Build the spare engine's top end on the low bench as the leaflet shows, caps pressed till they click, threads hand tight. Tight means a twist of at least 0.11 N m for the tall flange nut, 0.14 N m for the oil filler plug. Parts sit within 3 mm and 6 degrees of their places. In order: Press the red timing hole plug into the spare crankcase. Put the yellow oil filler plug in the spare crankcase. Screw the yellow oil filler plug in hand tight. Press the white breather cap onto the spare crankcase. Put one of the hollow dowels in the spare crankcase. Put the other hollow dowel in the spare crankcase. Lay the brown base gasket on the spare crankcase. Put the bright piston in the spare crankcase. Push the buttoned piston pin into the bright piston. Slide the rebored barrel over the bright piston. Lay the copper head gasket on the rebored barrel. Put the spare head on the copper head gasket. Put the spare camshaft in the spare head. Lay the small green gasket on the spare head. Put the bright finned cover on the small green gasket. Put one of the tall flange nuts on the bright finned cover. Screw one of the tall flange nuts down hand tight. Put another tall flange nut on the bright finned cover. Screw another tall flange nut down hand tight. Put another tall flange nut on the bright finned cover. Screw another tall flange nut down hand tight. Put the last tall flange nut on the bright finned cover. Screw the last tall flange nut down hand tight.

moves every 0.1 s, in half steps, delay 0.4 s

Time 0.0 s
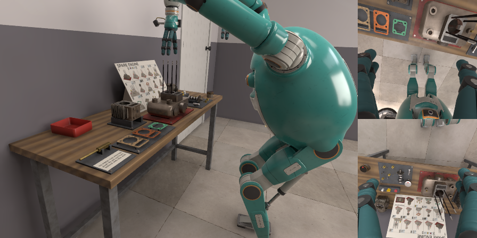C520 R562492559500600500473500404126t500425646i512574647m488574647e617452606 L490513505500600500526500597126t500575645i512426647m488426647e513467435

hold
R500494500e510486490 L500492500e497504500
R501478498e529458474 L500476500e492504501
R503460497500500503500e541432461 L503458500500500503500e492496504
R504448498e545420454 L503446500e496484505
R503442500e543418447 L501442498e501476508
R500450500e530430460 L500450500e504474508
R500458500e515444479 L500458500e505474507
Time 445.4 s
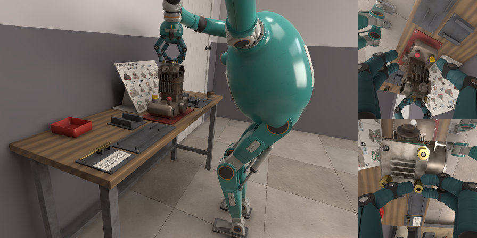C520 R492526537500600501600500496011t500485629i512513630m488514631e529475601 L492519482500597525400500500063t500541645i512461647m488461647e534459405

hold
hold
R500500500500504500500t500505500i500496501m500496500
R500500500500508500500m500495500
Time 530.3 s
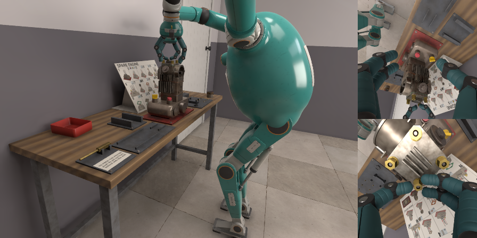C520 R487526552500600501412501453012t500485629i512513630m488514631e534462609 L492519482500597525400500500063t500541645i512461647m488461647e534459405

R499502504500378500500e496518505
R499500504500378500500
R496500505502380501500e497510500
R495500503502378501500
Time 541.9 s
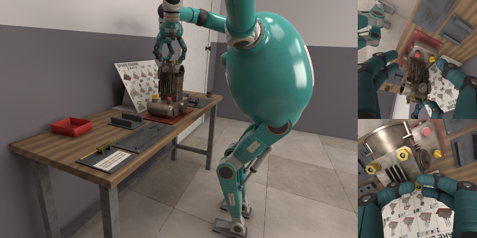C520 R482526541501600501428501431005t500488630i512506631m488513631e530466596 L492519482500597525400500500063t500541645i512461647m488461647e534459405

R497500497500546500500t500512492i500499500m500485492
R497500497500542500500t500514490i500497498m500484491
R497502497500528500500t500515488i500496497m500483489
Rt500517487i500495496m500481488
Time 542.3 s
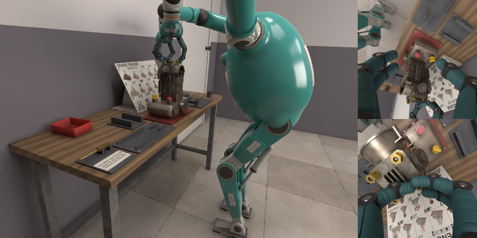C520 R481526541501600501411501454000t500490629i512500626m488513632e530465596 L492519482500597525400500500063t500541645i512461647m488461647e534459405

R498502499
Rt500518487i500494497m500479488
hold
hold
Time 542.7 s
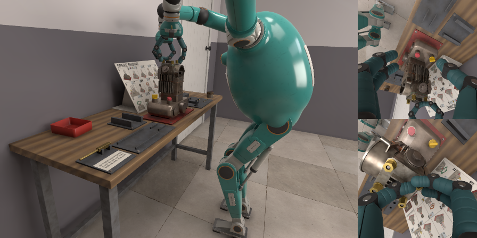C520 R481526540501600501403501477000t500490630i512499626m488514632e530464595 L492519482500597525400500500063t500541645i512461647m488461647e534459405

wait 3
R498502499500504500500
R498502499500508500500
R497502497500510500500
R497502497500508500500t500519486i500494496m500478486
R498502499500506500500
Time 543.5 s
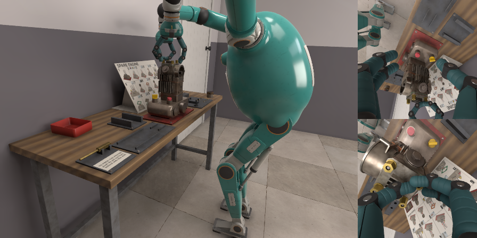C520 R481525540500600501402501478000t500490630i512498626m488514632e530464595 L492519482500597525400500500063t500541645i512461647m488461647e534459405

hold
hold
hold
hold
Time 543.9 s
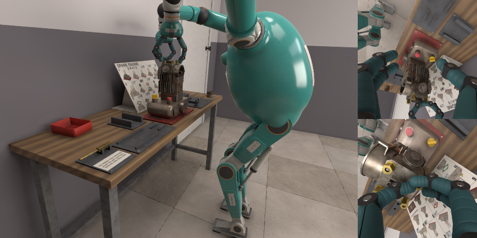C520 R481525540500600501401500483000t500490630i512498626m488514633e530464595 L492519482500597525400500500063t500541645i512461647m488461647e534459405

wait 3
R498502499500504500500
R497502497500508500500
R496502499500510500500
R497502500500510500500
hold
hold
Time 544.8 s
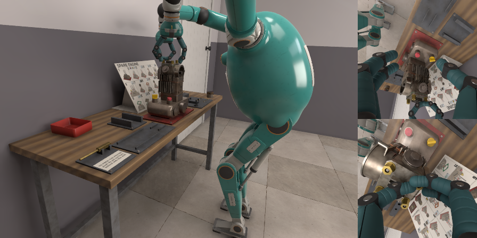C520 R481525540500600502401500486000t500490630i512498626m488514633e531464595 L492519482500597525400500500063t500541645i512461647m488461647e534459405

R497502497
hold
R498500499500500500500
hold
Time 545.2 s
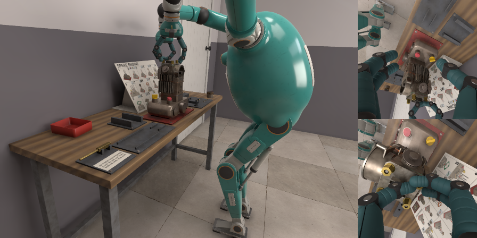C520 R481525540500600502400500491000t500490630i512498626m488513633e531464595 L492519482500597525400500500063t500541645i512461647m488461647e534459405

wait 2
R500500500500500500500
hold
Rt500518487m500477485
hold
Rm500480488
R497500497500490500500t500509495i500497498m500489494
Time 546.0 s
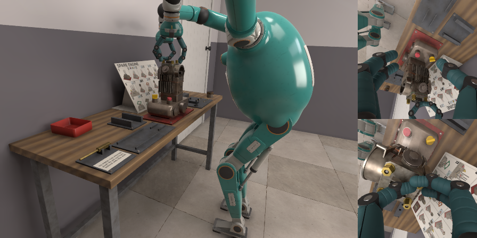C520 R481525541500600502400500492000t500491630i512498626m488513633e531464595 L492519482500597525400500500063t500541645i512461647m488461647e534459405

R497502497498478499500t500499500i500501500m500499500
R498502496497452500500t500498500i500502500m500502500
R500502497499420502500t500497500i500503500m500504500
R503502500500400500500t500496500i500504500m500505500e499510507
R503500503501396498500t500495499i500511502m500504499
R503500505500422500500t500497499i500511502m500499498
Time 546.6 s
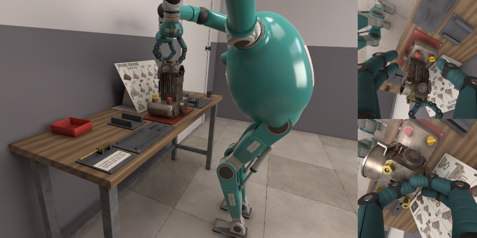C520 R481525541500600502401501485000t500490630i512498627m488513633e531464595 L492519482500597525400500500063t500541645i512461647m488461647e534459405

R502502501500464500500i500510503
Rm500497499
Ri500503502
Rt500502500i500501501
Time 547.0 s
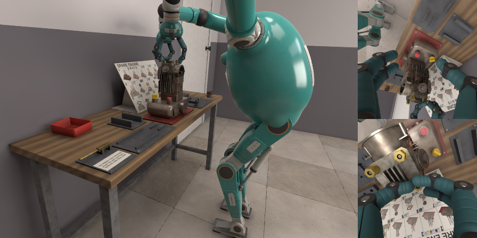C520 R482525540500600501431501427007t500486630i512503627m488517633e530466597 L492519481500597525400500500063t500541645i512461647m488461647e534459405

R500500500500508500500t500506500i500496501m500495500
R500500500500516500500m500495500
R500500500500518500500i500495500m500495500
R500500500500514500500t500499500i500495500m500500499
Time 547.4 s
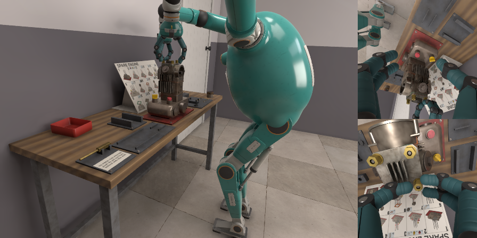C520 R482526541500600501444501417012t500485629i512512630m488515631e530467597 L492519482500597525400500500063t500541645i512461647m488461647e534459405

R500502500500512500500t500500499i500499500m500497498
R500502500500512500500t500507495i500495497m500492495
R501500498500522500500t500514490i500491493m500486492e501490496
R500500497500534500500t500515489i500490492m500485491
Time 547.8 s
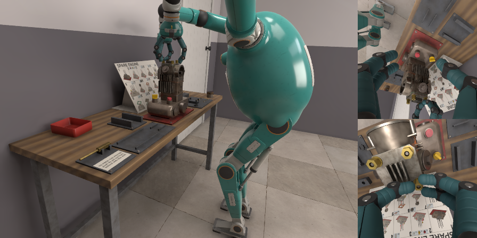C520 R482525541500600501435501424005t500488630i512508631m488513632e530467597 L492519482500597525400500500063t500541645i512461647m488461647e534459405

R498500496500542500500t500516489i500492495m500483491
R498500496500544500500t500517488i500495497m500482489
R499500494500546500500i500495498m500481489
R498500493500546500500t500518487i500494497m500480488
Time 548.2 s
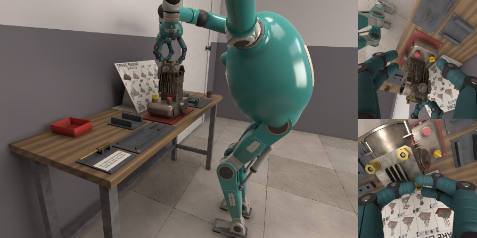C520 R482526541500600502425501433001t500489629i512502627m488513632e530466597 L491519482500597525400500500063t500541645i512461647m488461647e534459405

R498500493500534500500m500479488
R498500496
Rm500478487
hold
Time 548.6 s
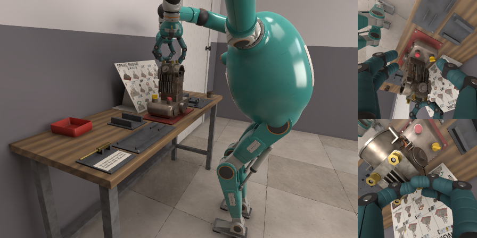C520 R481526541500600502408501461000t500490629i512499626m488514632e530465596 L492519482500597525400500500063t500541645i512461647m488461647e534459405

hold
R498502496499508502500
R498502496498516499500
R498502496498516499500
hold
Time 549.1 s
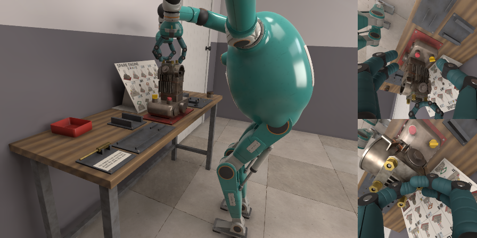C520 R481526541500600502404501471000t500490630i512498626m488514633e530465596 L492519482500597525400500500063t500541645i512461647m488461647e534459405

R497502497
hold
hold
hold
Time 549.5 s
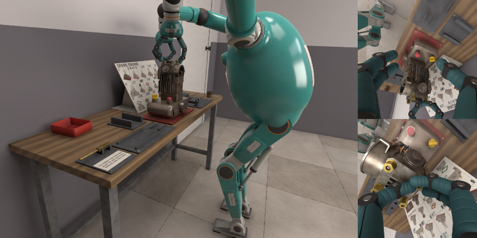C520 R481525540500600501402500479000t500490630i512498626m488514633e530465596 L492519482500597525400500500063t500541645i512461647m488461647e534459405

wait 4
R497502497500502500500t500518487m500478485
R497502497500504500500e503492497
hold
R497502497500504500500
hold
R498502496500502500500
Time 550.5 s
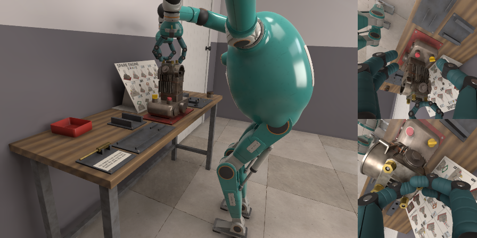C520 R481525540500600501402500481000t500490630i512498626m488514633e530464596 L492519482500597525400500500063t500541645i512461647m488461647e534459405

R498502496500502500500
R498502496500502500500
R495502496500504500500
hold
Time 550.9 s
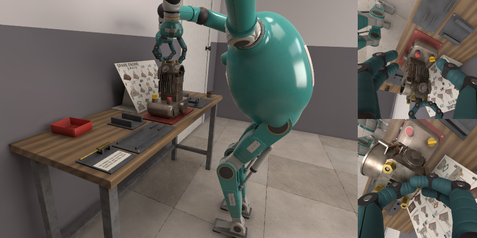C520 R481526541500600501401501483000t500490630i512498626m488513633e531464596 L492519482500597525400500500063t500541645i512461647m488461647e534459405

R497502495499502502500
R497502495499502502500
R495502496498502499500
R495502496498502499500
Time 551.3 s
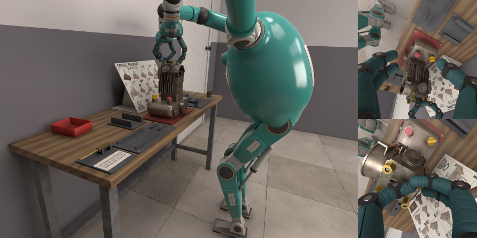C520 R481525541500600502401501486000t500490630i512498626m488513633e530464595 L492519482500597525400500500063t500541645i512461647m488461647e534459405

R497502495500502500500
R497502495500502500500
R497502495500502500500
R497502495499502502500
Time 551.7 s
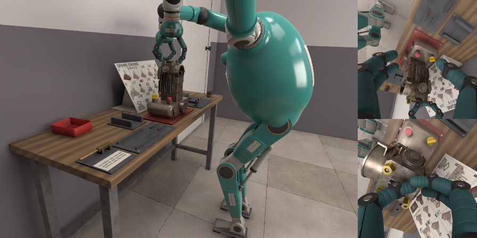C520 R481525541501600501401501487000t500490630i512498626m488513633e531464595 L492519482500597525400500500063t500541645i512461647m488461647e534459405

R497502495499502502500
hold
hold
R495502496500510500500
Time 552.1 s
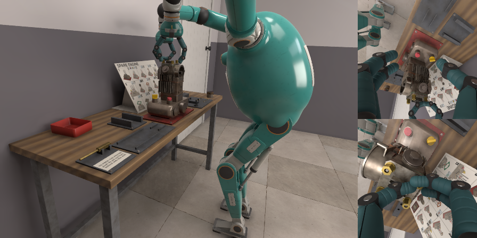C520 R481526541500600502401500489000t500490630i512498626m488513633e531464595 L492519482500597525400500500063t500541645i512461647m488461647e534459405

R495502496500518500500t500517488m500478485
hold
hold
hold
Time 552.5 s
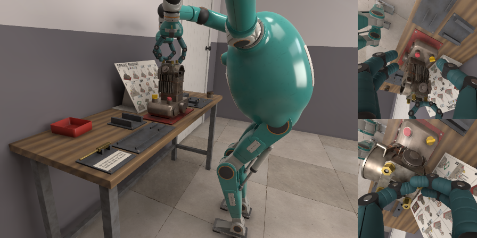C520 R481526541500600502400500493000t500490630i512498626m488513633e531464595 L492519482500597525400500500063t500541645i512461647m488461647e534459405

R498500499500500500500
hold
Rt500518488i500493496
hold
R500500500
hold
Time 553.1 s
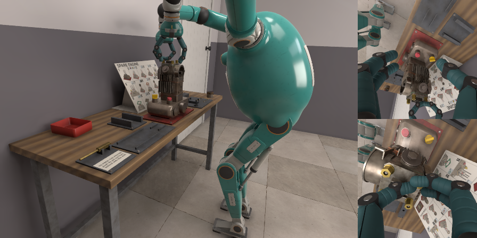C520 R481525541500600502400500498000t500490630i512498626m488513633e531464595 L492519482500597525400500500063t500541645i512461647m488461647e534459405

Rm500477483
hold
R500500500
hold
hold
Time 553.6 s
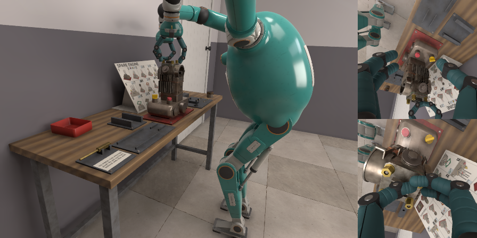C520 R482525541500600502400500498000t500491630i512498627m488513633e531463596 L492519482500597525400500500063t500541645i512461647m488461647e534459405

hold
R498500496500490500500t500514490i500494496m500481487
R495502493498472499500t500505497i500498499m500492496
R497502495497442500500t500499500i500501500m500501500
R499502494499412502500t500497500i500503500m500503500
R504502495500398500500t500496500i500504500m500505500e499508504
R504502498501402498500t500496500i500505500m500506500
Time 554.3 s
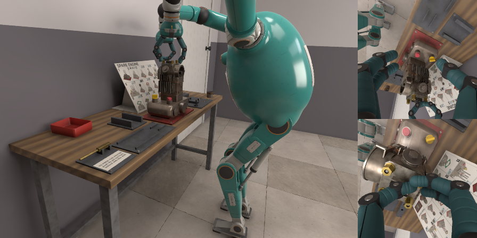C520 R482525541500600502400501493000t500491630i512498627m488512633e531464596 L492519482500597525400500500063t500541645i512461647m488461647e534459405

R502500501500438500500t500496499i500511502m500504499
R500500503500476500500t500498499i500511503m500500499
Ri500509503m500497499
Ri500505502m500497499
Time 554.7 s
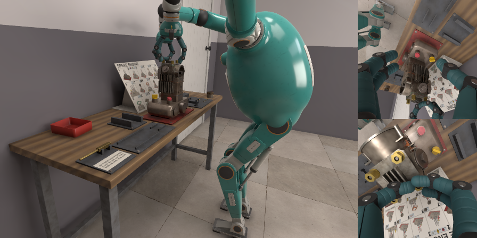C520 R482526540500600501429501429004t500487631i512501627m488515632e530466597 L491519481500597525400500500063t500541645i512461647m488461647e534459405

Rt500506500i500497501m500495499
R501500498500502500500i500496501m500494499
R501500498500506500500
R500502497500508500500t500500499i500495500m500499499
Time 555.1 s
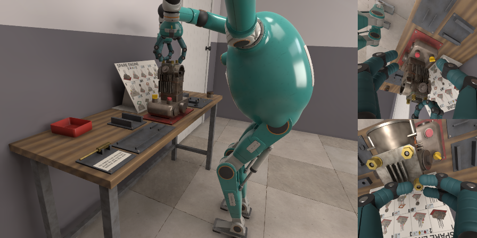C520 R482526541500600501437501422011t500485629i512512630m488515631e530467597 L492519482500597525400500500063t500541645i512461647m488461647e534459405

R500502497500508500500t500503498i500498499m500496498
R501502498500510500500t500510493i500493496m500491495
R500500500500516500500t500516488i500490492m500486492
R500500497500528500500t500518486i500489492m500484490
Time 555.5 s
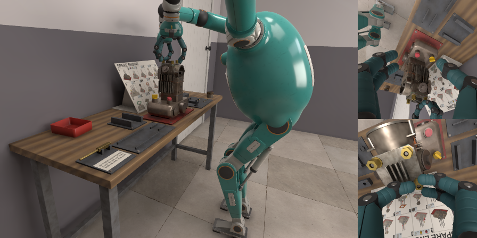C520 R482525541500600501435501424005t500489631i512508631m488513632e530467597 L492519482500597525400500500063t500541645i512461647m488461647e534459405

R498500496500538500500t500518486i500491495m500482490
R498500496500544500500i500494497m500481489e501490493
R498500493500546500500t500518486
R498500493499546502500t500518487
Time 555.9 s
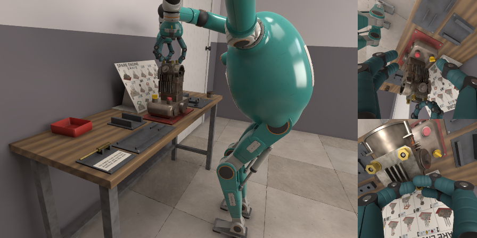C520 R482526541500600502425501434000t500489630i512499625m488514631e530467597 L492519482500597525400500500063t500541645i512461647m488461647e534459405

R498500493499542502500m500480489
R498500496498526499500
hold
R498502496500504500500
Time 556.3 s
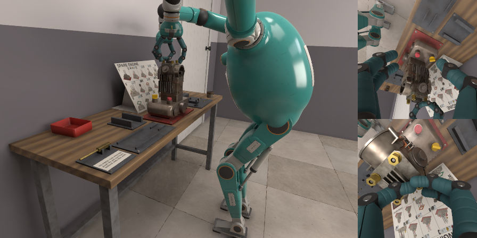C520 R481526541500600502408501462000t500490630i512498626m488514632e530465596 L492519482500597525400500500063t500541645i512461647m488461647e534459405

Rt500518486i500494496m500479487
R498502496500500500500
hold
hold
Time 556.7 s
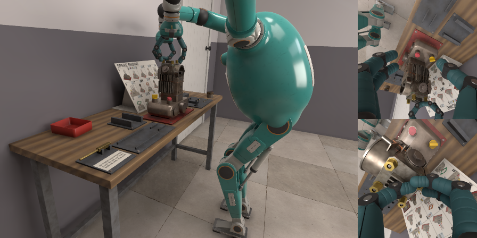C520 R481526540500600501404501473000t500490630i512498626m488514632e530465596 L492519482500597525400500500063t500541645i512461647m488461647e534459405

R497502497500506500500
R497502497500512500500
R497502497500516500500
R497502497500516500500
hold
R497502497
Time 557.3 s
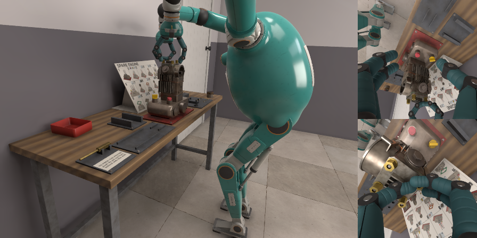C520 R481526540500600501403500475000t500490630i512498626m488514632e530465596 L492519482500597525400500500063t500541645i512461647m488461647e534459405

hold
hold
hold
hold
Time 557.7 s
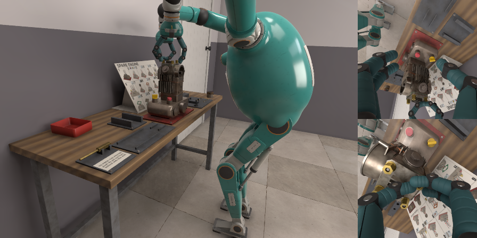C520 R481525540500600501402500482000t500490630i512498626m488514633e530465596 L492519482500597525400500500063t500541645i512461647m488461647e534459405

hold
Rt500518487m500478485
hold
R497502497500504500500
R497502497500506500500
R497502497500506500500
R497502497500506500500
R497502497500506500500
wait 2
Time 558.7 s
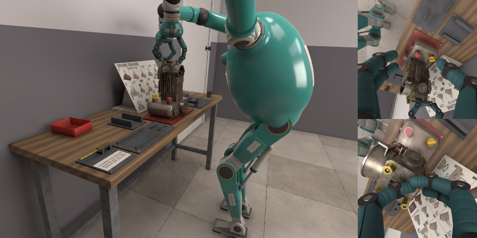C520 R481525540500600501401500484000t500490630i512498626m488514633e530465596 L492519482500597525400500500063t500541645i512461647m488461647e534459405

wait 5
R498500499500500500500
hold
hold
hold
R500500500500500500500
hold
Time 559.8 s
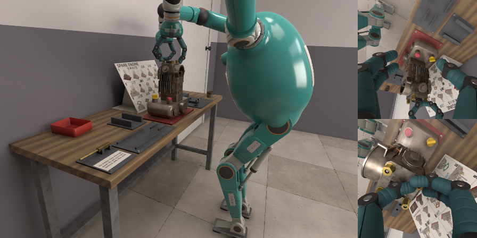C520 R481525540500600501401500486000t500490630i512498626m488514633e530465596 L492519482500597525400500500063t500541645i512461647m488461647e534459405

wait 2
R498500499t500515490i500495497m500481488
R496500499500502500500t500506497i500498499m500492496
Rt500499500i500501500m500501500
R498498499t500498500i500502500m500502500
R498492499t500497499i500503499m500504500
R502486501500498500500t500495499i500511501m500505499
R519484508500476500500t500497499i500512503m500500499
R541488515500450500500i500511504m500497499
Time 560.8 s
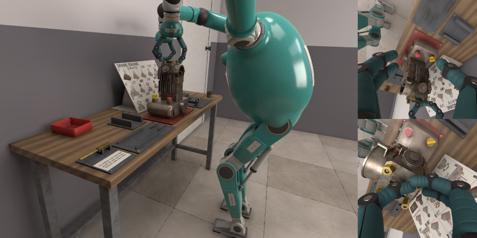C520 R481525540500600501401501487000t500489631i512499627m488514633e530465595 L492519482500597525400500500063t500541645i512461647m488461647e534459405

R558494521500432500500m500496499
R562498522500424500500e517494555
R559500522500426500500i500502501
R552502519501434498500
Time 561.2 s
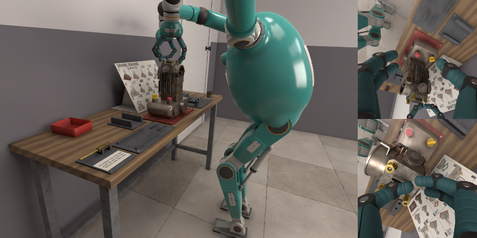C520 R482523540500600501402500480010t500485630i512507627m488518632e531464597 L491519481500597525400500500063t500541645i512461647m488461647e534459405

R532500511500460497500
R512500504500486497500
hold
hold
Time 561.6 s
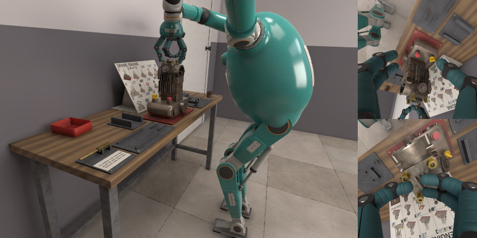C520 R495522545499600501426500433011t500485629i512513630m488514631e534463608 L492519482500597525400500500063t500541645i512461647m488461647e534459405

hold
hold
R500506500500506500500
R500512497500514500500
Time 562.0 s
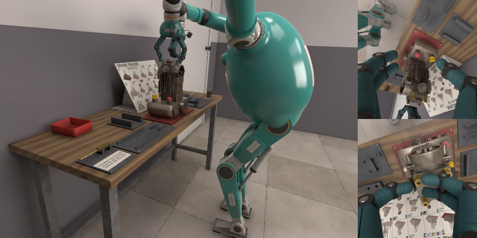C520 R499522547500600501439501421011t500485629i512513630m488514631e535464612 L491519482500597525400500500063t500541645i512461647m488461647e534459405

R500516497500516500500
R500514500500516500500
R500510500
hold
